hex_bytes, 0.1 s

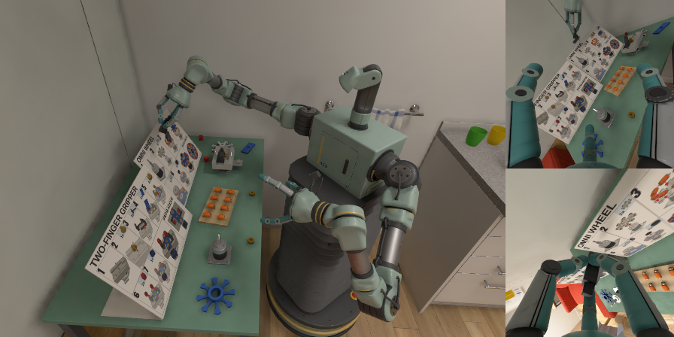R -325 557 971, -55 74 -39, 80 60 0, 10, tips 0 -11 146, 8 1 148, -17 9 149. L 75 590 618, -73 23 65, 68 14 72, 142, tips 0 82 147, 71 -41 147, -71 -41 147. Base. Camera 1711, 2 62 78, 100 -3 0

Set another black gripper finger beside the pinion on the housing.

805800800800800800FF380080080080080080080080080080280280480080080000080080080080080080080080080084A8EF739
